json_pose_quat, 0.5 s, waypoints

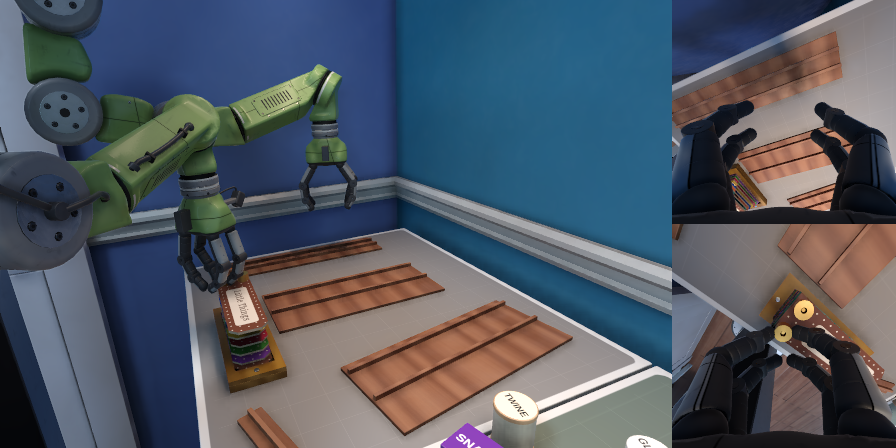R 239 72 93, 1 0 -100, 68 -73 1, 16, tips 18 -16 146, 18 15 146, -18 10 144, -18 -10 144. L 515 287 140, 0 0 -100, 94 -35 0, 67, tips 18 42 147, 18 -42 146, -18 -42 147, -18 42 147. Base. Camera 241 -589 386, 30 90 -31, 94 -33 -5
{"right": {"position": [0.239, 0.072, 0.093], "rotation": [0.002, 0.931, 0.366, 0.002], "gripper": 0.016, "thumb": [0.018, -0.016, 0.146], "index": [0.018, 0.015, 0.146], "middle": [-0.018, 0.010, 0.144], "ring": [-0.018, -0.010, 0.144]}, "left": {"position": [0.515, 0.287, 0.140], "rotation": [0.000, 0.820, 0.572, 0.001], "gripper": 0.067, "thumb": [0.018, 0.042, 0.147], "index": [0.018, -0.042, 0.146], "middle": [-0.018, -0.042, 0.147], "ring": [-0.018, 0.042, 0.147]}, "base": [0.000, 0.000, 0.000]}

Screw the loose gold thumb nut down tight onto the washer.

{"right": {"position": [0.235, 0.080, 0.094], "rotation": [0.001, 0.991, 0.136, 0.001], "gripper": 0.001, "thumb": [0.018, -0.002, 0.141], "index": [0.018, -0.004, 0.138], "middle": [-0.018, -0.002, 0.139], "ring": [-0.018, 0.002, 0.139]}, "left": {"rotation": [0.000, 0.816, 0.578, 0.002], "gripper": 0.068, "thumb": [0.019, 0.041, 0.147], "ring": [-0.018, 0.042, 0.146]}, "base": [0.000, -0.001, 0.000]}
